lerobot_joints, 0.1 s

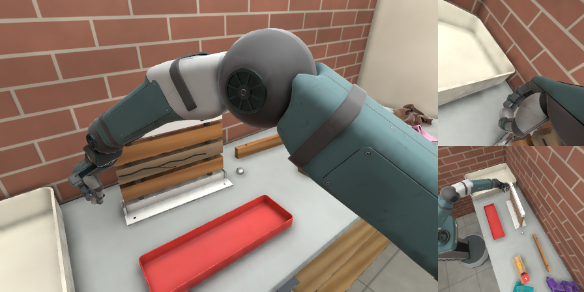R joints -30 50 69 22 0, 688 377 121, 3 1 -100, 87 50 3, 20, tips 15 29 124, 24 64 126, 6 66 125. Torso joints 616. Base. Camera 105 299 527, 79 -39 -48, -46 -89 -3
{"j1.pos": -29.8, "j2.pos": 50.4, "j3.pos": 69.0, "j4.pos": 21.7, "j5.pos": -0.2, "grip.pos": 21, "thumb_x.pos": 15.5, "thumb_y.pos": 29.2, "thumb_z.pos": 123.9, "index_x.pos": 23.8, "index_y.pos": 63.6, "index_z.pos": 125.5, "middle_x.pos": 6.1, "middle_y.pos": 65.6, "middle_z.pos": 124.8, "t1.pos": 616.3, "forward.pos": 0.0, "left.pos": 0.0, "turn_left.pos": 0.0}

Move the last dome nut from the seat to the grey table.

{"j1.pos": -29.9, "j2.pos": 55.3, "j3.pos": 69.7, "j4.pos": 16.1, "j5.pos": -0.1, "grip.pos": 6, "thumb_x.pos": 16.3, "thumb_y.pos": 39.2, "thumb_z.pos": 121.4, "index_x.pos": 23.1, "index_y.pos": 58.9, "index_z.pos": 123.7, "middle_x.pos": 6.1, "middle_y.pos": 61.6, "middle_z.pos": 123.5, "t1.pos": 616.4, "forward.pos": 0.0, "left.pos": 0.0, "turn_left.pos": 0.0}
